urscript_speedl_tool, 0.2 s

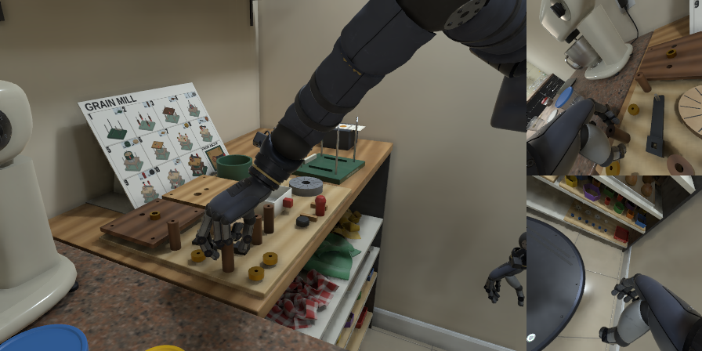R 780 820 1003, 24 93 -28, -61 37 70, 60, tips 15 9 125, 21 84 126, 4 85 125, -12 85 122, -28 87 109. L -66 352 578, -5 100 -2, 93 5 36, 36, tips 15 -22 125, 23 -72 126, 6 -72 125, -10 -40 66, -21 -39 60. Camera 1308, 0 35 94, 100 1 0

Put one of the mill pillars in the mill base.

speedl(in_tool([0.000, 0.000, 0.000, 0.00, 0.00, 0.00]), a=5) # right
rq_move(95) # right
set_thumb([0.000, 0.000, 0.000]) # right
set_index([0.000, 0.000, 0.000]) # right
set_middle([0.000, 0.000, 0.000]) # right
set_ring([0.000, 0.000, 0.000]) # right
set_little([0.000, 0.000, 0.000]) # right
speedl(in_tool([0.000, 0.000, 0.000, 0.00, 0.00, 0.00]), a=5) # left
rq_move(167) # left
set_thumb([0.000, -0.020, 0.003]) # left
set_index([0.000, 0.025, 0.003]) # left
set_middle([0.000, 0.018, 0.003]) # left
set_ring([0.000, 0.000, 0.000]) # left
set_little([0.000, 0.000, 0.000]) # left
